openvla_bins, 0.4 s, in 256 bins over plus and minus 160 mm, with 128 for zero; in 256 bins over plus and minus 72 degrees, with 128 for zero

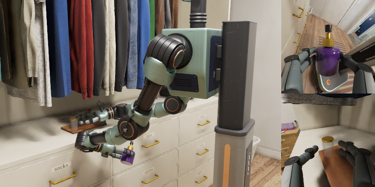R -316 143 1479, -91 20 -36, -39 -18 90, 51, tips 0 -34 145, 12 34 146, -12 34 147. L -64 300 1379, 83 36 42, 53 -29 -79, 53, tips 0 34 145, 12 -36 147, -12 -36 146. Base. Camera 1298, 0 -98 -20

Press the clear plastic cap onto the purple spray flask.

112 132 121 128 128 128 79 128 131 128 128 124 128 128 124 128 128 128 128 128 128 128 77 128 128 128 128 128 128 128 128 128 128 128 128
